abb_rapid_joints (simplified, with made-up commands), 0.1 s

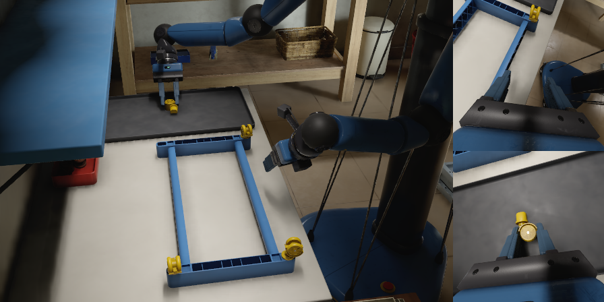R joints 50 37 46 38 -99 67, 505 -505 26, 30 60 -74, 90 -44 0, 34. L joints -7 11 98 42 -108 100, 468 23 92, -13 -63 -76, -98 20 0, 71. Torso joints 638. Base. Camera 1122 781 801, -45 -69 -56, -84 55 0
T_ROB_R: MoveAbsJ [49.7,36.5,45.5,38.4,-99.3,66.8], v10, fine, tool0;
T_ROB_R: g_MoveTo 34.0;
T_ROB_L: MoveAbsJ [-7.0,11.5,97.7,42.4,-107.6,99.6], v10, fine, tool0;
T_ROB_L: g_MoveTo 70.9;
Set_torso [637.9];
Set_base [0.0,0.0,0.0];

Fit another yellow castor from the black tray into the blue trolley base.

T_ROB_R: MoveAbsJ [49.8,35.5,49.5,38.8,-101.6,68.6], v200, fine, tool0;
T_ROB_R: g_MoveTo 0.4;
T_ROB_L: MoveAbsJ [-7.0,11.4,97.8,42.4,-107.6,99.6], v10, fine, tool0;
